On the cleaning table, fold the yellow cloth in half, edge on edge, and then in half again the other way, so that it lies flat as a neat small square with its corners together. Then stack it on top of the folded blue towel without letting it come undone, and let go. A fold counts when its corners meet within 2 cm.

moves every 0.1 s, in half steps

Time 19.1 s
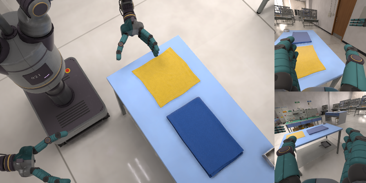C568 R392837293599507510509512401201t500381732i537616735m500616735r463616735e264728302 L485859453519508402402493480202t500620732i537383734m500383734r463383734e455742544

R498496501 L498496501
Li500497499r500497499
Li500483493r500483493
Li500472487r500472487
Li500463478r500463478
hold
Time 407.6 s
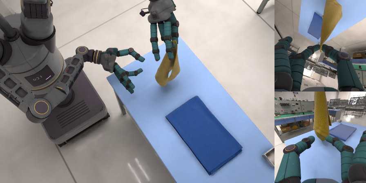C568 R486860434598514484484500401044t500462732i537664707m500535735r463664706e359816349 L532787426534579449544535583000t500517732i537376732m500489735r463376732e412655448

hold
hold
hold
hold
hold
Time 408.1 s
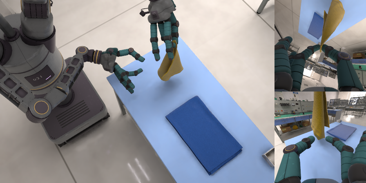C568 R486860434598514484484500401044t500462732i537664707m500535735r463664706e359816349 L532787426534579448544535583000t500517732i537376732m500489735r463376732e412655448

hold
hold
hold
hold
hold
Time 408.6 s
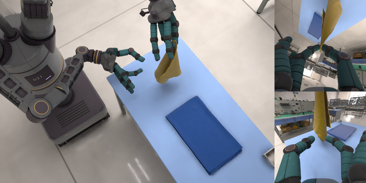C568 R486860434598514484484500401044t500462732i537664707m500535735r463664706e359816349 L532787426534579448544535583000t500517732i537376732m500489735r463376732e412655448

hold
hold
hold
hold
hold
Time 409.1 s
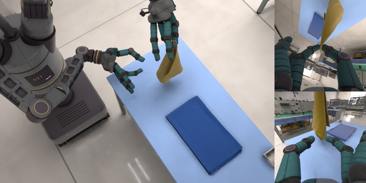C568 R486860434598514484484500401044t500462732i537664707m500535735r463664706e359816349 L532787426534579448544535583000t500517732i537376732m500489735r463376732e412655448

hold
hold
hold
hold
hold
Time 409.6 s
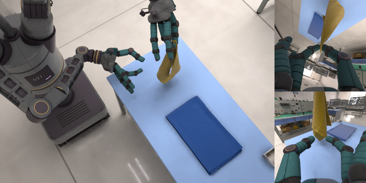C568 R486860434598514484484500401044t500462732i537664707m500535735r463664706e359816349 L532787426534579448544535583000t500517732i537376732m500489735r463376732e412655448

hold
hold
hold
hold
hold
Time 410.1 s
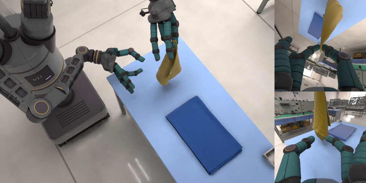C568 R486860434598514484484500401044t500462732i537664707m500535735r463664706e359816349 L532787426534579448544535583000t500517732i537376732m500489735r463376732e412655448

hold
hold
hold
hold
hold
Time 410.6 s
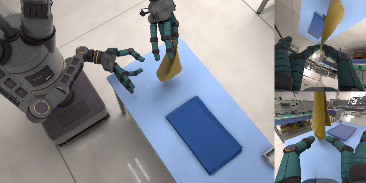C568 R486860434598514484484500401044t500462732i537664707m500535735r463664706e359816349 L532787426534579448544535583000t500517732i537376732m500489735r463376732e412655448

hold
hold
hold
hold
hold
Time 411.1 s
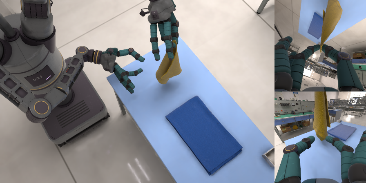C568 R486860434598514484484500401044t500462732i537664707m500535735r463664706e359816349 L532787426534579448544535583000t500517732i537376732m500489735r463376732e412655448

hold
hold
hold
hold
hold
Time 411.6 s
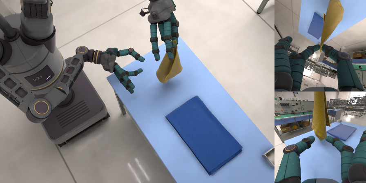C568 R486860434598514484484500401044t500462732i537664707m500535735r463664706e359816349 L532787426534579448544535583000t500517732i537376732m500489735r463376732e412655448

hold
hold
hold
hold
hold
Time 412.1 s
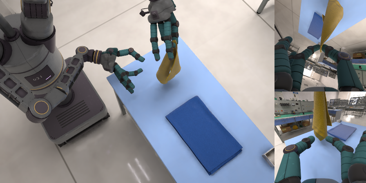C568 R486860434598514484484500401044t500462732i537664707m500535735r463664706e359816349 L532787426534579448544535583000t500517732i537376732m500489735r463376732e412655448

hold
hold
hold
hold
hold
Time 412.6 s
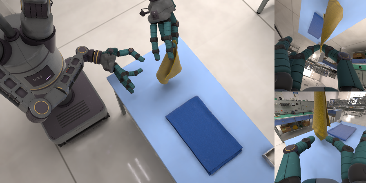C568 R486860434598514484484500401044t500462732i537664707m500535735r463664706e359816349 L532787426534579448544535583000t500517732i537376732m500489735r463376732e412655448

hold
hold
hold
hold
hold
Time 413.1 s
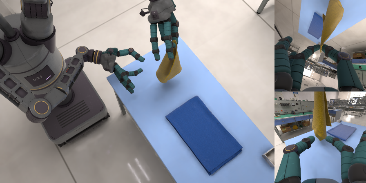C568 R486860434598514484484500401044t500462732i537664707m500535735r463664706e359816349 L532787426534579448544535583000t500517732i537376732m500489735r463376732e412655448

hold
hold
hold
hold
hold
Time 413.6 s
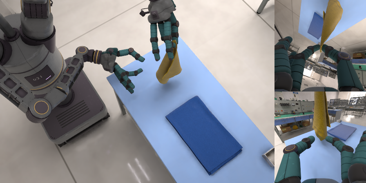C568 R486860434598514484484500401044t500462732i537664707m500535735r463664706e359816349 L532787426534579448544535583000t500517732i537376732m500489735r463376732e412655448

hold
hold
hold
hold
hold
